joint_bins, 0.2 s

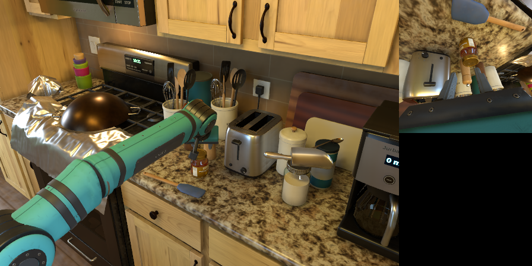R joints -2 -9 101 23 57 -41, 676 98 171, 50 35 -79, -58 82 -1, 42. Camera -76 -499 752, 68 55 -48, 62 -79 -2

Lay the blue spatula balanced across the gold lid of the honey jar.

127 130 130 141 137 98 97
